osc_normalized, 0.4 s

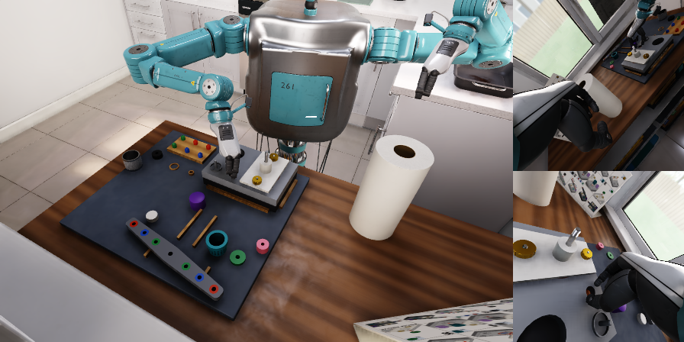R 476 -167 86, 0 0 -100, 93 37 0, 10, tips 15 30 124, 15 66 125, 7 43 73. L 330 298 280, 0 0 -100, -87 50 0, 12, tips 17 -27 106, 18 -66 108, 7 -43 74. Base. Camera 1066 -28 650, -72 -9 -68, -14 99 2

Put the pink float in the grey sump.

[0.001, 0.000, 0.136, 0.000, 0.000, 0.000, 0.73, 0.007, -0.002, -0.001, 0.000, 0.000, 0.000, 0.000, 0.000, 0.000, 0.000, 0.000, 0.000, 0.000, 0.000, 0.000, 0.73, 0.000, 0.000, 0.000, 0.000, 0.000, 0.000, 0.000, 0.000, 0.000, 0.000, 0.000, 0.000]
